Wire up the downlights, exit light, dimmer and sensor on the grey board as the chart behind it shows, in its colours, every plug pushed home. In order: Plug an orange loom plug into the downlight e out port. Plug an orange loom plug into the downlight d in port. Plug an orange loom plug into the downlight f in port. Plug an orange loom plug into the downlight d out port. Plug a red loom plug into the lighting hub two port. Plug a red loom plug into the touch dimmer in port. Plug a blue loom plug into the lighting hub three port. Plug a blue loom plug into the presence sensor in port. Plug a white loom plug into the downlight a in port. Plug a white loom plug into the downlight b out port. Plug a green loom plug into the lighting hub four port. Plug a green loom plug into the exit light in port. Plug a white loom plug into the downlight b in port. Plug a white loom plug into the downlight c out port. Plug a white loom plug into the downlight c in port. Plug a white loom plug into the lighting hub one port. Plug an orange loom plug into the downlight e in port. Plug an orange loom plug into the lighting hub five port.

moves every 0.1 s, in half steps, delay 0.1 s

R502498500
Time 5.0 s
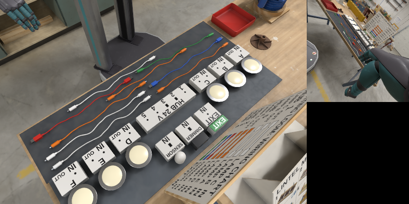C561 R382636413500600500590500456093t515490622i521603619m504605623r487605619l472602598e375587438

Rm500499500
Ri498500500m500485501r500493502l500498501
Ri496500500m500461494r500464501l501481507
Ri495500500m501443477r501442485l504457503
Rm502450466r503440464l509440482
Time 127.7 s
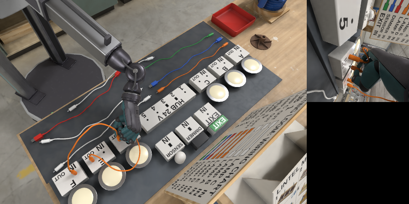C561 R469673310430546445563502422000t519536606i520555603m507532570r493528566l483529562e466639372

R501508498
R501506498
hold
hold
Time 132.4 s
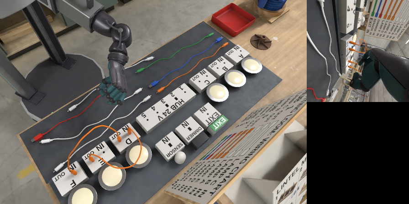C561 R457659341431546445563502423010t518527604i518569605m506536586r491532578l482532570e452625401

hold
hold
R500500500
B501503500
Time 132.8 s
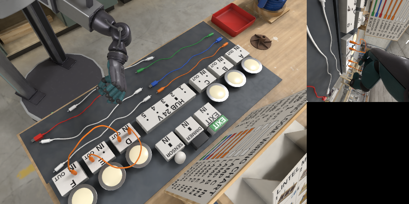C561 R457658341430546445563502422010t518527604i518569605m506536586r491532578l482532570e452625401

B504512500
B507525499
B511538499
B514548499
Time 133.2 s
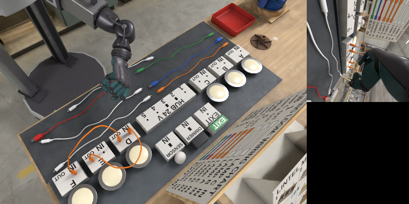C561 R460658344430546445563503422010t518527604i518569605m506536586r491532578l482532570e456625405

B516555499
B517558499
B517558499
B516556499
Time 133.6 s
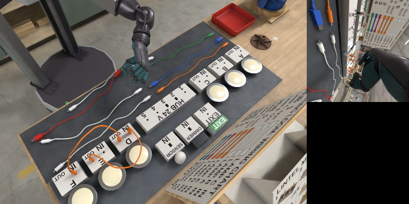C561 R479658364430546445563502422010t518527604i518569605m506536586r491532578l482532570e472625422

B514549499
B511540499
B508527499
B504514499
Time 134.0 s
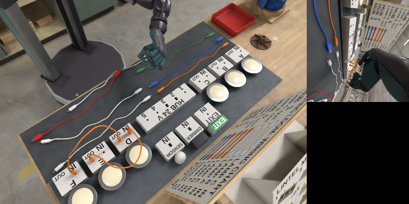C561 R493658378430546445562502422010t518527604i518569605m506536586r491532578l482532570e487625437

hold
hold
hold
hold
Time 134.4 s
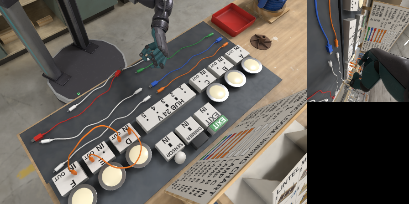C561 R493658379430546446562502422010t518527604i518569605m506536586r491532578l482532570e489625439

hold
hold
R496500500506498494500i500499500
R487502501512498489500t500501499i500498499
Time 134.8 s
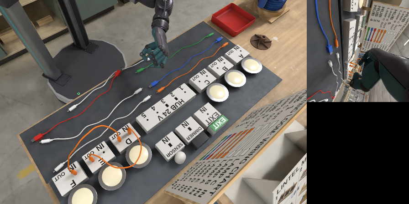C561 R494658379430547446563503422010t518527604i518569605m506536586r491532578l482532570e489625439

R480502502520496484500t500504498i501495498m500499498r500499497l501500499
R477502502524496480500t500501500i500499500m500500501r500499500l500500501
R475502503527494477500t500503499i500497499m500499499r500499498l500500499
R472504504528494475500t500499501i500501501m500500501r500500501l500501501
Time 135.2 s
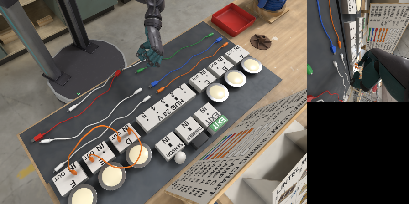C561 R489660380439563452565506424006t518529603i518566605m506536586r491531578l482532570e482619438

R473502502528494475500i500501501
R474502500528494475500m500501501
R474500500528494475500
R474502500529494476500r500500499
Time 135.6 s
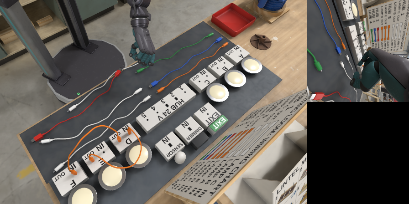C561 R484661382454582464570508429007t518529604i518566605m506536586r491531579l482533570e468612433

R474504500529496476500
R474502500528496475500
R474502500528494475500
R474504500529494476500
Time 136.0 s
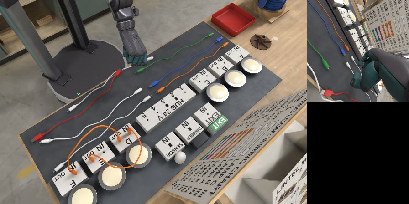C561 R480662383469593479574509433008t518529604i518567605m506536587r491531578l482533570e455608427

R474504500529494476500
R474504500529494476500
R474506500529496476500
R475506498529496473500
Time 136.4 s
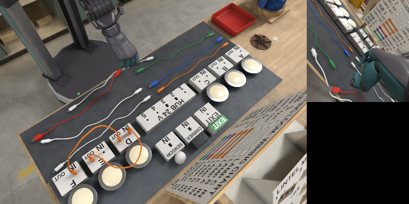C561 R474663384490599501579509439008t518529604i518567605m506536587r491531578l482533570e443607419

R476506501529494473500
R476506501529494476500
R474506500529494476500
R474510500529494476500
